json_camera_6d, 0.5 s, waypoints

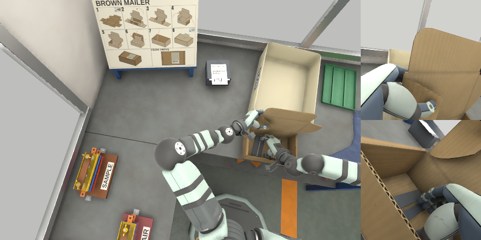R 388 127 1002, -11 24 96, -10 -97 23, 56, tips 13 5 104, 18 74 106, 4 74 105, -11 74 102. L 353 9 884, 90 27 33, -20 95 -22, 23, tips 13 -24 104, 18 -59 105, 4 -61 105, -10 -57 102. Base. Camera 1827, 0 -33 -94
{"right": {"position": [0.388, 0.127, 1.002], "rotation": [-0.989, 0.069, -0.128, -0.097, -0.967, 0.234], "gripper": 0.056, "thumb": [0.013, 0.005, 0.104], "index": [0.018, 0.074, 0.106], "middle": [0.004, 0.074, 0.105], "ring": [-0.011, 0.074, 0.102]}, "left": {"position": [0.353, 0.009, 0.884], "rotation": [0.376, -0.133, -0.917, -0.205, 0.953, -0.222], "gripper": 0.023, "thumb": [0.013, -0.024, 0.104], "index": [0.018, -0.059, 0.105], "middle": [0.004, -0.061, 0.105], "ring": [-0.010, -0.057, 0.102]}, "base": [0.000, 0.000, 0.000]}

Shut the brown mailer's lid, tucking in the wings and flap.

{"right": {"position": [0.388, 0.129, 1.007], "rotation": [-0.990, 0.071, -0.125, -0.101, -0.963, 0.249], "gripper": 0.056, "thumb": [0.013, 0.006, 0.105], "index": [0.018, 0.074, 0.106], "middle": [0.004, 0.074, 0.105], "ring": [-0.011, 0.074, 0.102]}, "left": {"position": [0.354, 0.009, 0.888], "rotation": [0.376, -0.134, -0.917, -0.205, 0.953, -0.223], "gripper": 0.000, "thumb": [0.014, -0.033, 0.102], "index": [0.017, -0.051, 0.104], "middle": [0.004, -0.057, 0.105], "ring": [-0.010, -0.054, 0.102]}, "base": [0.000, 0.000, 0.000]}
